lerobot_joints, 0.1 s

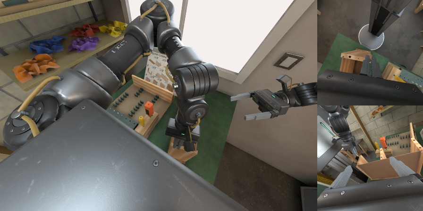R joints 86 31 -85 75 -71 64 38, 501 -106 396, -54 77 -34, 84 47 -27, 110. L joints 101 6 -97 138 -62 12 60, 245 39 311, -29 -9 -95, -29 96 0, 6. Torso joints 877. Base. Head 34 55. Camera 109 39 761, 47 32 -82, 56 -83 0
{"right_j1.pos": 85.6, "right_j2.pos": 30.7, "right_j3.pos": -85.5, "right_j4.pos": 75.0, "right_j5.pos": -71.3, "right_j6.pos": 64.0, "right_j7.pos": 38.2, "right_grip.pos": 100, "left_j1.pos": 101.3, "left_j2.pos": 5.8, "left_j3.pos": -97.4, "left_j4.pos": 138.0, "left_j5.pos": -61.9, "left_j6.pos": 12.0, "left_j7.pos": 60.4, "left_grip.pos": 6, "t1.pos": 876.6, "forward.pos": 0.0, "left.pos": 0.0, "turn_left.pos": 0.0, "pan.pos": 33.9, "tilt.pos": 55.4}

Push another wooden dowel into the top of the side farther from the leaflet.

{"right_j1.pos": 85.6, "right_j2.pos": 30.7, "right_j3.pos": -85.5, "right_j4.pos": 75.0, "right_j5.pos": -71.3, "right_j6.pos": 64.0, "right_j7.pos": 38.2, "right_grip.pos": 100, "left_j1.pos": 100.1, "left_j2.pos": 6.4, "left_j3.pos": -98.6, "left_j4.pos": 136.5, "left_j5.pos": -62.4, "left_j6.pos": 11.3, "left_j7.pos": 57.9, "left_grip.pos": 0, "t1.pos": 876.6, "forward.pos": 0.1, "left.pos": 0.0, "turn_left.pos": 0.0, "pan.pos": 33.8, "tilt.pos": 55.4}
